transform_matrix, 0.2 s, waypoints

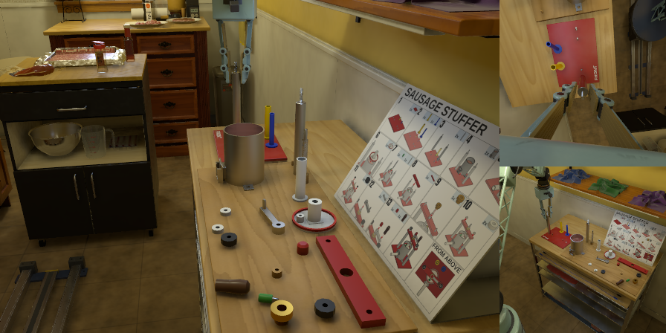R 834 417 1067, 0 0 -100, -96 29 0, 33. Base. Camera 656 -946 1378, 14 90 -41, 99 -16 -1
matrix: -0.287 -0.958 -0.003 0.834 -0.958 0.287 0.003 0.417 -0.002 0.003 -1.000 1.067; gripper: 0.033
base: 0.000 0.000 0.000

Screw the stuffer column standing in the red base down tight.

matrix: 0.075 -0.997 -0.003 0.834 -0.997 -0.075 0.001 0.417 -0.002 0.003 -1.000 1.067
